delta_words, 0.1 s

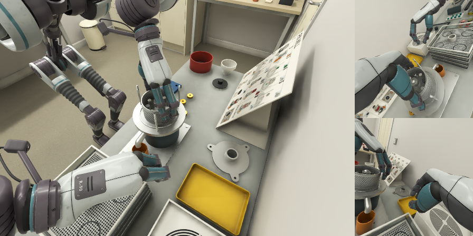R -62 360 135, 36 87 32, 89 -43 16, 15, tips 21 40 153, 30 76 154, 6 75 154. L -59 355 357, 0 100 -1, -48 1 88, 117, tips 21 12 152, 30 -125 155, 5 -125 155. Base. Camera 540, 0 77 63, 100 -1 0

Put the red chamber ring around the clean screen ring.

R right 0 open 1t500500500i500500500m500500500 L up 7 open 1t501500500i500500500m500499500 B500500500
